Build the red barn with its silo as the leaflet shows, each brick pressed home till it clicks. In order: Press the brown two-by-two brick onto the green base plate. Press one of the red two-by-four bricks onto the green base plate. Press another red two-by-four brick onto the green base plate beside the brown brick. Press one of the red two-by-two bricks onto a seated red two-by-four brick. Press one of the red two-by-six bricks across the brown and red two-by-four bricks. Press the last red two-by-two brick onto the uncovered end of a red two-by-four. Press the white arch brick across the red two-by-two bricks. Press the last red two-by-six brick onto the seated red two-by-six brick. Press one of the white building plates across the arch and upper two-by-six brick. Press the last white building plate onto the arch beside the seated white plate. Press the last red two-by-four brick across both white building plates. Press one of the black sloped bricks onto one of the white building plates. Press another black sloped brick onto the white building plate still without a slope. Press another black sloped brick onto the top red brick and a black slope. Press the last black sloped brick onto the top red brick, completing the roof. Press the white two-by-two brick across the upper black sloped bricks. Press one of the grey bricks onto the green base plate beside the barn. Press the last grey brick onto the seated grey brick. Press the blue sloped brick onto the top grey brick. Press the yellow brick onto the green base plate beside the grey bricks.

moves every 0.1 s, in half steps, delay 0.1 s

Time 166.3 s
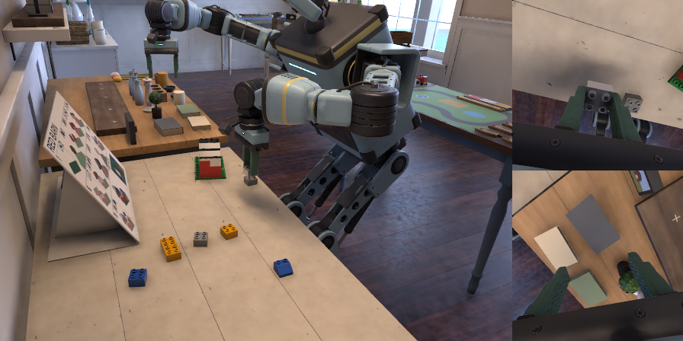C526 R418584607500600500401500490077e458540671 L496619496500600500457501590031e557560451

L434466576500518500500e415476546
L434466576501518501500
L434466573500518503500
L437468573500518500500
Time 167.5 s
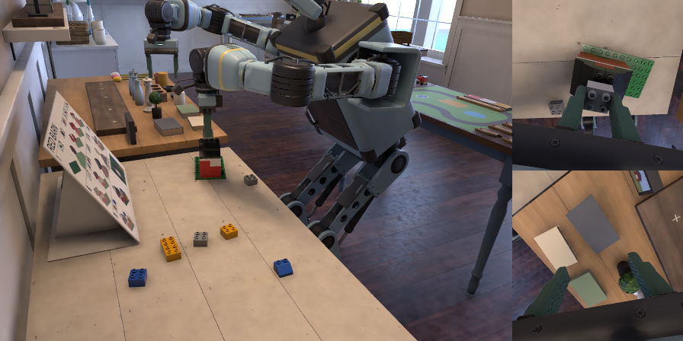C526 R418584607500600500401500490077e458539672 L464608531500600499485501599031e520555479

L503506506
L505512509501502499500
L504514507
L503512503
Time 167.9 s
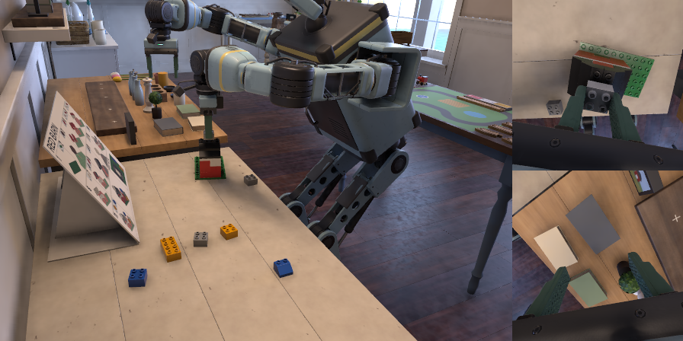C526 R418584607500600500401500490077e458539672 L465609532501600500486500599031e519555479

L501514501
L500518500
L500524500
L500534500
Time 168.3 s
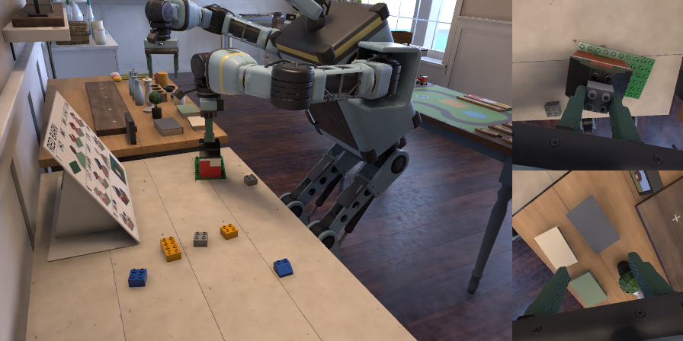C526 R418584607500600500401500490077e458539672 L465611533500600500486500599031e519557479

L500536500
hold
L500524500
L500512500
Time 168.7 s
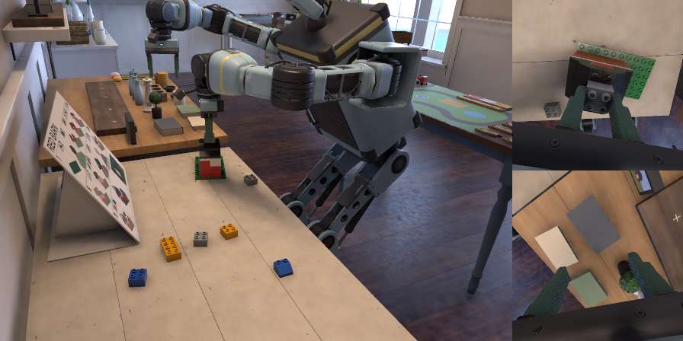C526 R418584607500600500401500490077e458539672 L465611533500600500486500599031e519557479

L500508500
hold
hold
hold
L500508500500500500515
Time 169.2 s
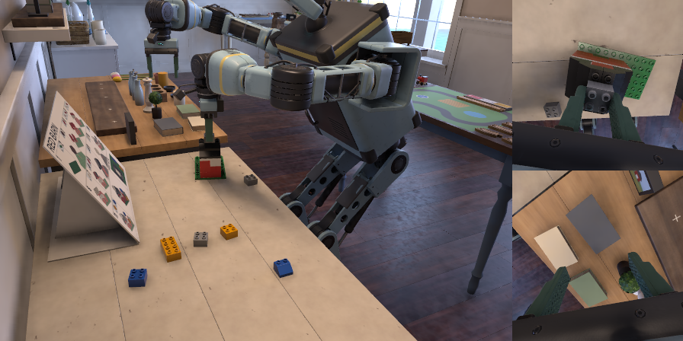C526 R418584607500600500401500490077e458539672 L465611533500600500486500599031e519557479

hold
hold
hold
L500494500
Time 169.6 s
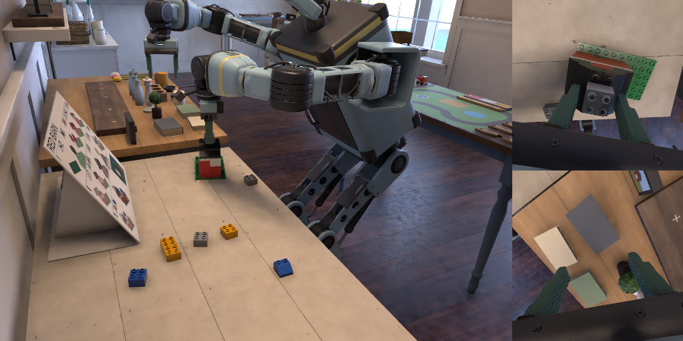C526 R417584607500600500401500490077e458539672 L465612533500600500486500599046e519558479

L500470497
L499448490e506468495
L500446467e515468484
L503464444500502500500e527480470
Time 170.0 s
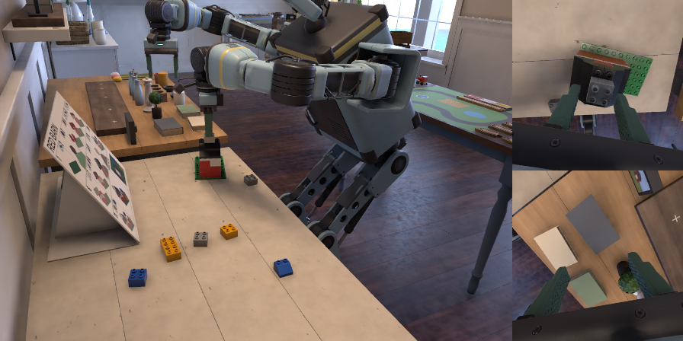C526 R418584607500600500401500490077e458540672 L465605531500600500486500599046e520554478

L503490419
L505522404500504500509
L504534397
L504534397499504499500
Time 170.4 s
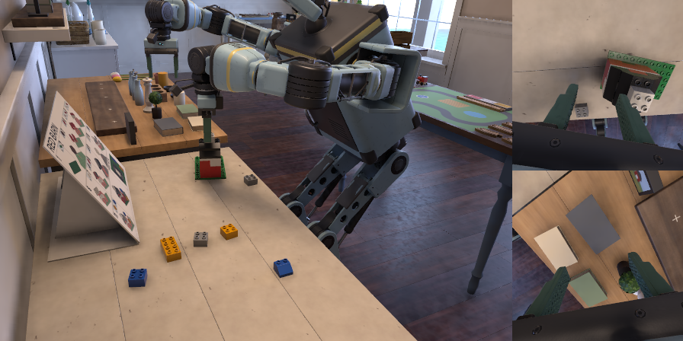C526 R418584607500600500401500490077e458540671 L466605513500600500488500599055e527553470

L506534396499504499500
L506534396500504500500
L504534397
L504534397499502501500
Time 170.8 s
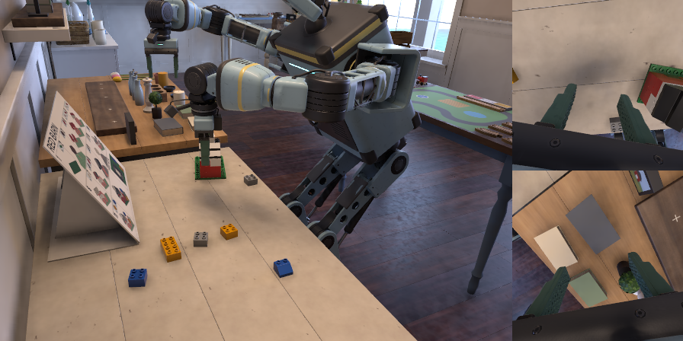C526 R418584607500600500401500490077e458540672 L467612491501600500491500600055e537558462

L504534397499504501500
L506534396500504500500e524510484
L506534396500504500500
L504532397499504501500
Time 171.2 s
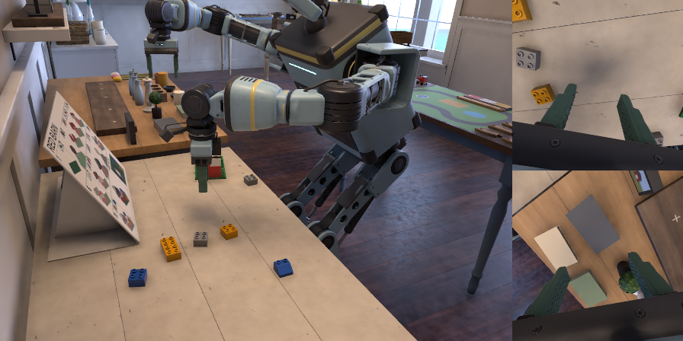C526 R418584607500600500401500490077e458540672 L468620469501600501493500600055e543561457

L506534398
L504532402499502501500
L503526419499504501500
L503518441
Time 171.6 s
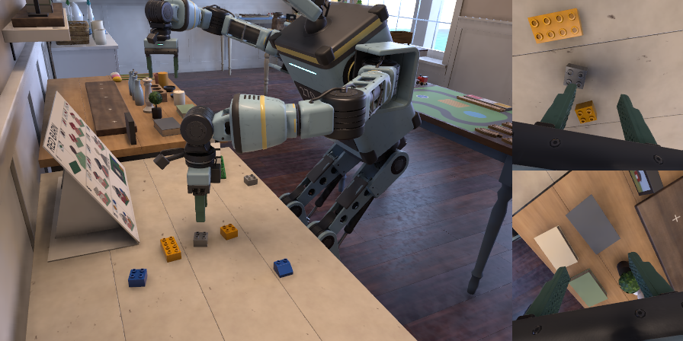C526 R418584607500600500401500490077e458540672 L470627447500600500496500600055e546565456

L502508469
hold
hold
hold
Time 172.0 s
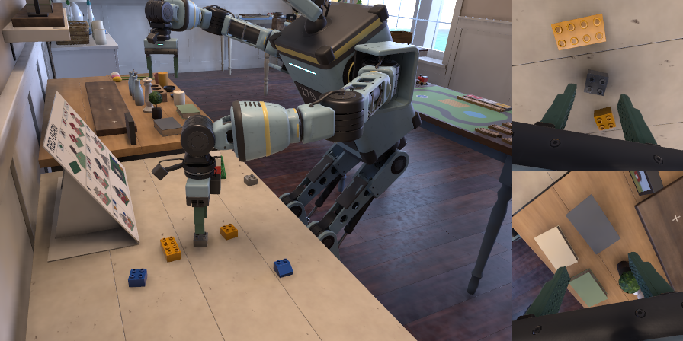C526 R418584607500600500401500490077e458540672 L470628442500600500497500600055e545566457

L497518497
L497536494
L499544496
L500538497
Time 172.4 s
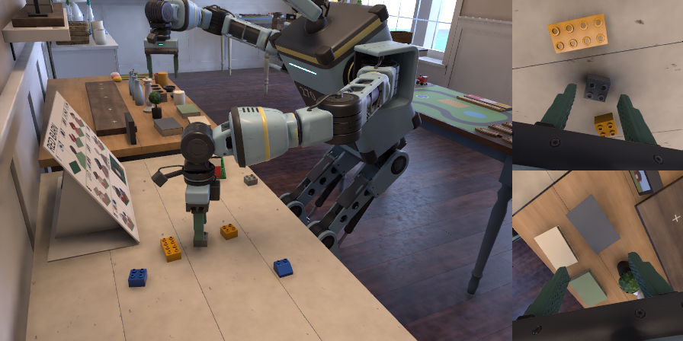C526 R418584607500600500401500490077e458540671 L470633441500600500497500600055e544568457

L501528499
L500518500
L500510500
hold
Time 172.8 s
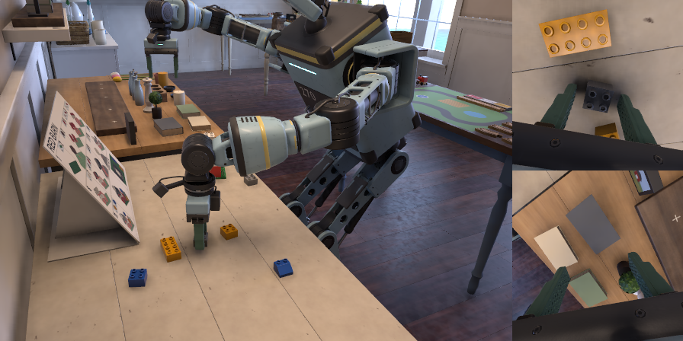C526 R418584607500600500401500490077e458540671 L470639441500600500497500600055e544571458

hold
L500500500500500500460
L500500500500500500460
L500500500500500500460
L500500500500500500465
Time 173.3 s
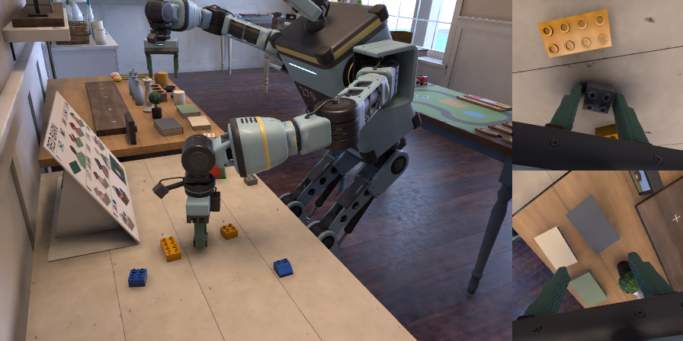C526 R418584607500600500401500490077e458540671 L470639441500600500497500600035e544571458

hold
hold
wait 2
L491488526
L484476554500504500500
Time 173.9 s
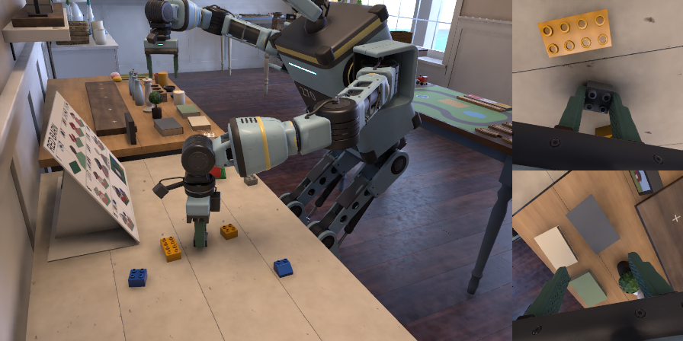C526 R418584607500600500401500490077e458540671 L470639441500600500496500600031e544571458

L477466579500510500500
L474462593501516499500e480476510
L472460600501522499500
L473462599500526500500
